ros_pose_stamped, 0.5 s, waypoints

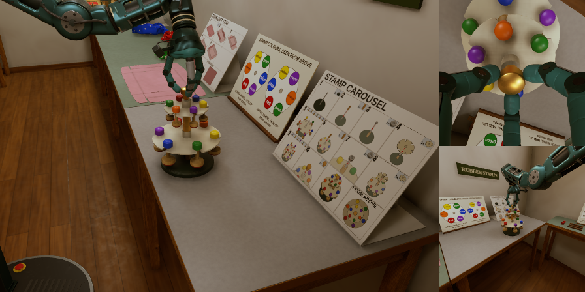R 632 38 1097, -1 2 -100, -29 96 2, 28, tips 0 -23 152, 20 11 152, -18 11 151. Base. Camera 684 -902 1451, 4 87 -49, 100 -3 2
pose: {position: {x: 0.6321, y: 0.0379, z: 1.0973}, orientation: {x: 0.145, y: -0.989, z: -0.008, w: 0.001}}
gripper: {position: 0.0282}
thumb: {thumb_x: 0.0000, thumb_y: -0.0233, thumb_z: 0.1517}
index: {index_x: 0.0198, index_y: 0.0114, index_z: 0.1515}
middle: {middle_x: -0.0183, middle_y: 0.0106, middle_z: 0.1515}
base: {forward: 0.0000, left: 0.0000, turn_left: 0.000}

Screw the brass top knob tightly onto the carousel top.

pose: {position: {x: 0.6318, y: 0.0368, z: 1.0967}, orientation: {x: 0.631, y: -0.775, z: -0.004, w: 0.003}}
gripper: {position: 0.0297}
thumb: {thumb_x: 0.0000, thumb_y: -0.0249, thumb_z: 0.1526}
index: {index_x: 0.0220, index_y: 0.0126, index_z: 0.1526}
middle: {middle_x: -0.0184, middle_y: 0.0106, middle_z: 0.1525}
base: {forward: 0.0002, left: 0.0000, turn_left: 0.000}
